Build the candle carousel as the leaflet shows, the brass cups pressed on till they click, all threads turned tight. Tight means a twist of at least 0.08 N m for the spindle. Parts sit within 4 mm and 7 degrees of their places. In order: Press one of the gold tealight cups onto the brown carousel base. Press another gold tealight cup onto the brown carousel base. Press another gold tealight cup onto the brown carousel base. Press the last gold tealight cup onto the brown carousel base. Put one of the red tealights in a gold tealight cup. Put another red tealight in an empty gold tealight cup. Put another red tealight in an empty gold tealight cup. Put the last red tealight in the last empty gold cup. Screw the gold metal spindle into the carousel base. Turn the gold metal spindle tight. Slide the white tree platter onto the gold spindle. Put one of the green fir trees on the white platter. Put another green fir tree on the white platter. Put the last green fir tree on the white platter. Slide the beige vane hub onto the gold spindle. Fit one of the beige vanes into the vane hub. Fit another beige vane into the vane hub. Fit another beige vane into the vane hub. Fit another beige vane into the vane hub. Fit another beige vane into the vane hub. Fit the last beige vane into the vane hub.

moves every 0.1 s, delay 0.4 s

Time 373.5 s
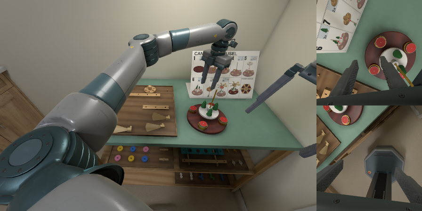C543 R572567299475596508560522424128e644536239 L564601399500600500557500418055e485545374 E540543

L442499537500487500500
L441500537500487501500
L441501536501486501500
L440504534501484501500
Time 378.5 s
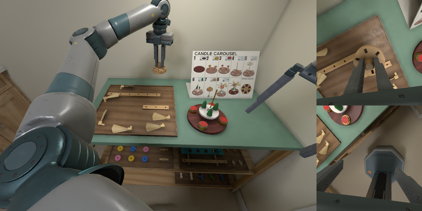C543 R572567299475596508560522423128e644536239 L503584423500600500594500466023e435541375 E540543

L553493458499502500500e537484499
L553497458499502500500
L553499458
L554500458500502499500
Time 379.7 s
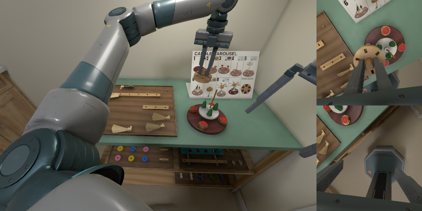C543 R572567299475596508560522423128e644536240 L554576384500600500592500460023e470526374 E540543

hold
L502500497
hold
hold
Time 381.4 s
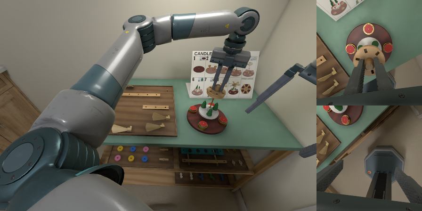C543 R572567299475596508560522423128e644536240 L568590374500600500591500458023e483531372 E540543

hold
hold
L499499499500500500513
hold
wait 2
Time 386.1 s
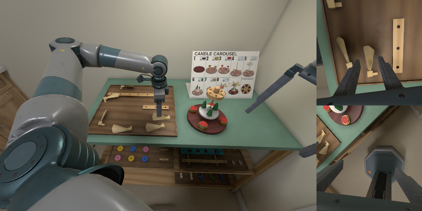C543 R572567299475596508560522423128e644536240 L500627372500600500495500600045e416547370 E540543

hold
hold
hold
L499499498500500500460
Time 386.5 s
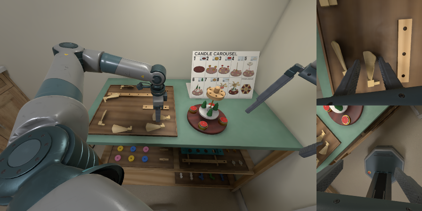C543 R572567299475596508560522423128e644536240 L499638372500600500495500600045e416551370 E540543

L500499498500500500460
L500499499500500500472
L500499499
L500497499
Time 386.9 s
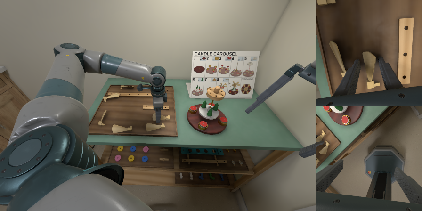C543 R572567299475596508560522423128e645536240 L499639372500600500495500600043e416552370 E540543

L500491498
L500484499e501491500
L500476499
L500472499
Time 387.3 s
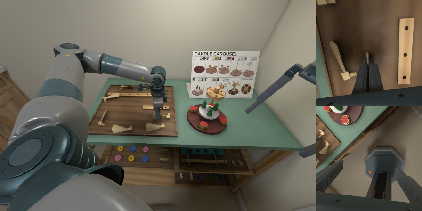C543 R572567299475596508560522423128e644536240 L499639372500600500495500600002e416552370 E540543

L500474498
L500480499
L500488499
hold
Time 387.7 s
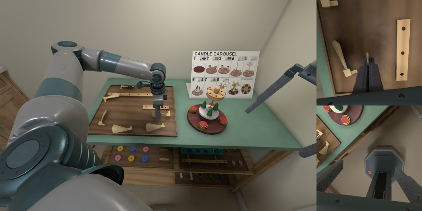C543 R572567299475596508560522424128e645536240 L499634372500600500495500600002e416550370 E540543

hold
hold
hold
R494498506503503498460 L502488495495499498500
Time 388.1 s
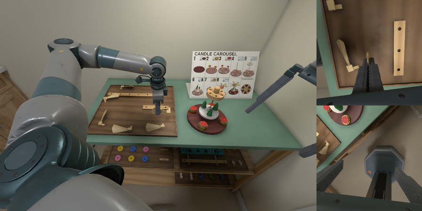C543 R572567299475596508560522423128e645536240 L499628372500600500495500600002e415548370 E540543

R486497514506508496460 L505476492488498496500
R476496526509513494460 L508458487479496493500
R469495535512518492460 L510445482471494491500
R464494542517523491462 L514435478466493490500
R463493545520526491500 L517431475462493490500e504492501
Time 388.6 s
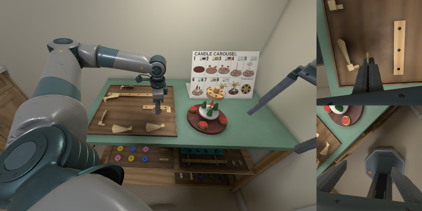C543 R571567301476597510559523423096e644536240 L499626371501600497495503600002e414547370 E540543

R463492545523528492500 L520432473460494490500
R465491543524527493500 L524435470459494490500
R467491539522523495500 L531443464460494491500
R470492534518517496500 L537453457460495492500
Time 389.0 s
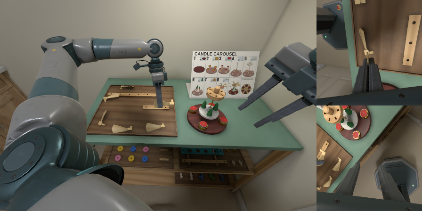C543 R563566311487596524547528416046e638529249 L502612367510595471491530595002e412546368 E540543

R476493527513512498500 L543464452460496493500
R483495519510509499500 L545472451461496493500e527522511
R490496510 L542475455465497494500e524520509
R495498504 L537474461470497495500
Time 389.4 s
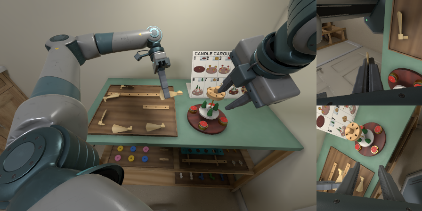C543 R550563327508586551522548415046e624517261 L511588356525567430490574567002e415545369 E540543

L527476470478498497500
L519480478484499498500
L510487487491499499500
hold
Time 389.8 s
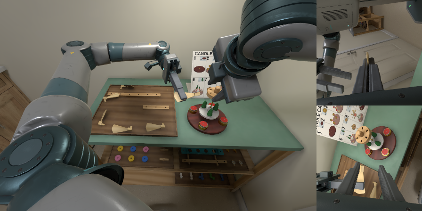C543 R544562334515580558514557419046e615514269 L525578341531530410495595530002e423550372 E540543

hold
L500499498499500500500
hold
hold
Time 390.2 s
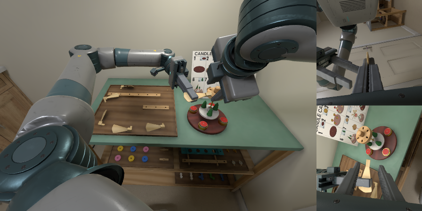C543 R544562334515580559514557419046e614514269 L531572334533513407498599513002e428554374 E540543

hold
hold
hold
hold
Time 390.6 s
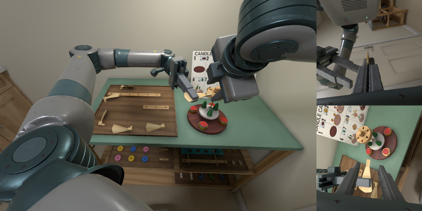C543 R544562334515580559514557419046e614514269 L532572334533512406498599512002e428555374 E540543

hold
R502505503500500499483 L500499498
R503512509
R504519515500499499500
R505521517
R505520516501498500500
R505516513
R503510507
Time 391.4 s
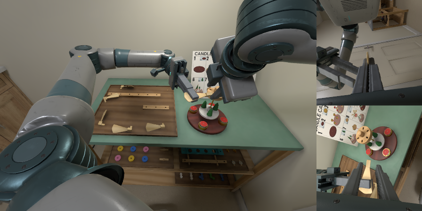C543 R544563335516579559515557419029e614515270 L532572334533512406498599512002e428555374 E540543

R501504503500500500471
R500501500500500500500 L500499498
hold
hold
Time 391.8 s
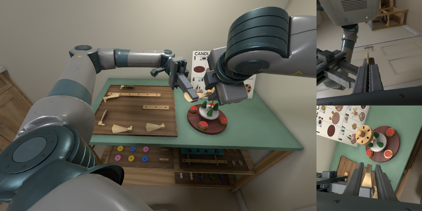C543 R546571341515579559516557419029e615520272 L531572334533512406498599512002e428555374 E540543

L501499497501500500522
hold
hold
hold
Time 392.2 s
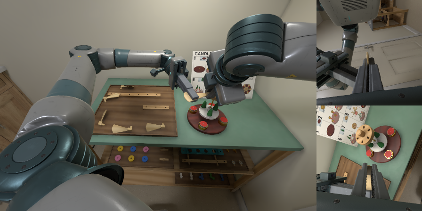C543 R546572342515579559516557419011e615521272 L531572334533512406498599512002e427555374 E540543

R501499497 L499499500
R504500489 L497498507
R508502483499499499500 L493497517
R515506493495490494500 L489497527
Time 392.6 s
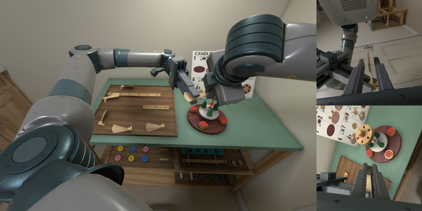C543 R546572342515579559516557419011e615521272 L532572334533512407498599512024e427555374 E540543

R520510510489481489500 L484500532501500500531
R522512524484473485500 L473513529509501503500
R520512528483469484500 L462526521519501506500
R519511529483466484500 L450529515528502508500e467481488
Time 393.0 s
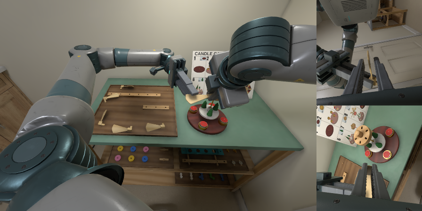C543 R547572339515579559517557419011e616521271 L530571338533512407498599512024e427554374 E540543

R519511529483464485500 L443526512532502509500
R519510528483462486500 L445530511534503510500
R519510527483462487500 L452541512534503510500
R520511529485465489500 L463553512534503511500
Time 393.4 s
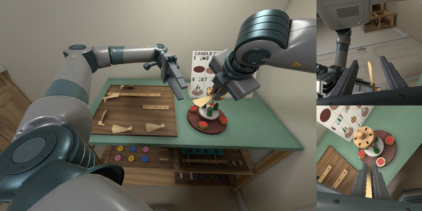C543 R554577347512587548550536421011e618523269 L521577347532525409494597524055e423554372 E540543

R521512530487469492500 L471559512535503511500
R517510525491476494500 L477563510535503511500
R513508517494482496500 L481562509534503511500e493500496
R506503508497489497500 L485557508530503510500e498501499
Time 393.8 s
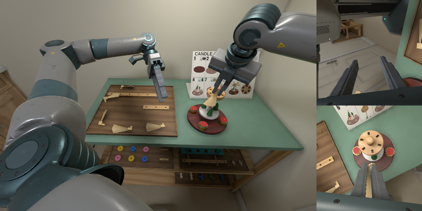C543 R561581357509594533583512445011e615525274 L503588351525560424485580559055e410548367 E540543

R503501503 L488549507526503508500e502502501
L492538506519502506500e503503502
L494527504514502504500
L497515502508501502500
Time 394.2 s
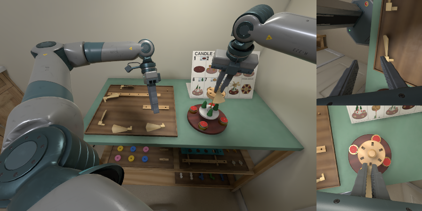C543 R566584365507597524595501469011e610528278 L495610355513587453479549585055e404548364 E540543

L499506500
hold
R500498498
hold
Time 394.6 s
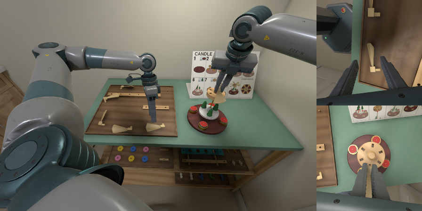C543 R566585366507597524596500472011e609529279 L492623357506596473479528594055e405549364 E540543

hold
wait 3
R501498498
hold
hold
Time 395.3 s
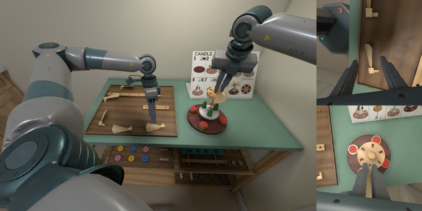C543 R566585366507597524596500472011e609529279 L492624357506597475479526594055e405550364 E540543

hold
R501500500 L500508496500499500479
R503502501500499500500 L501518494
R503507500 L502527491500498500500
R502511499 L503531491501498500500
R501514498 L502528491
R500514498 L502523493501498500500
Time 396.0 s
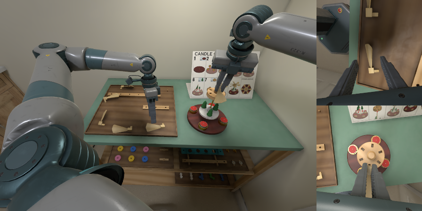C543 R567584366507597524596500472011e609528279 L492624357506597475479526594047e405550364 E540543

R499513498 L501514495500499500500
R499511498
R500507498
hold
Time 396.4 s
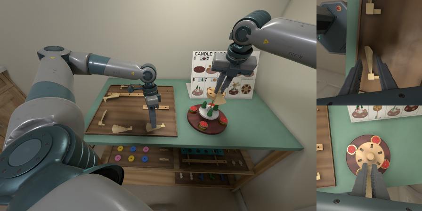C543 R567588366507597524596500473011e610530279 L493634355506597475477526594034e406553365 E540543

hold
L500499498500500500466
hold
hold
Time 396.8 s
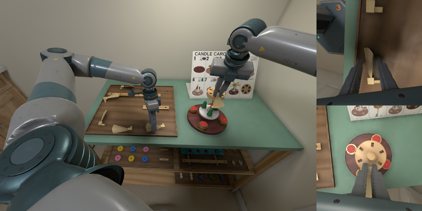C543 R567592366507597524596500473011e610533280 L493638354506597475476526594034e406554365 E540543

hold
L501497499
L501491499
L501484499
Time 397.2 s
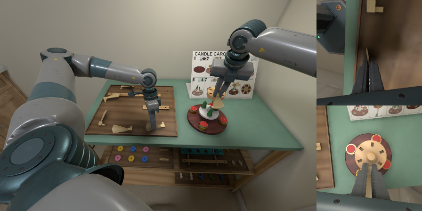C543 R567592366507597524596500473011e610533280 L493638354506597475476526594002e406554365 E540543

L500476499
L499472499
L500474499
L500480499e501492500
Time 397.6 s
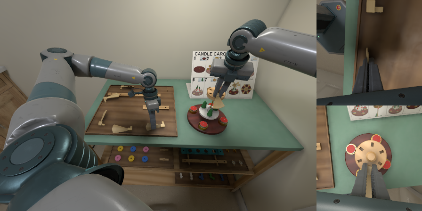C543 R567592366507597524596500473011e610533280 L493637354506597475476526593002e406554365 E540543

L500488498
hold
hold
hold
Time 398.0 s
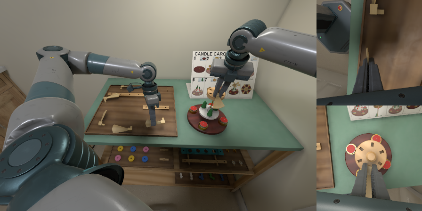C543 R567592366507597524596500473011e610533280 L493629354506597475476526594002e405552365 E540543

R500500499500500500510 L503487498497499496500
R500498498500500500507 L507473498493497491500
R499490496 L512454497487495483500
R497480493501500501500 L515440495482493477500
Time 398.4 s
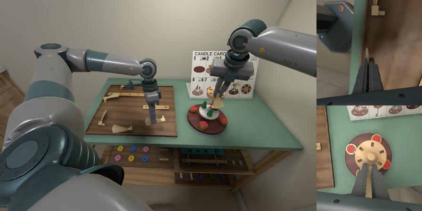C543 R567592366507597524596500473011e610533280 L493627354506597475476526593002e405550365 E540543

R491469491506504504500 L520430494478492472500
R483463489512508508527 L525427495476491470500
R473464487519513513500 L535432498476492470500
R465469485523515518500 L545441501476492471500
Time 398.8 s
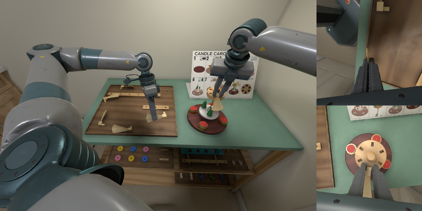C543 R567591366507597524596500473018e610533279 L496617353518592466476537590002e401550362 E540543

R459475484525516522500 L551451502478493474500e512501508
R457479483525516525500 L550460504480493476500
R458482484524515527500 L539468503485495481500
R460483484523514528500 L526475502489496487500
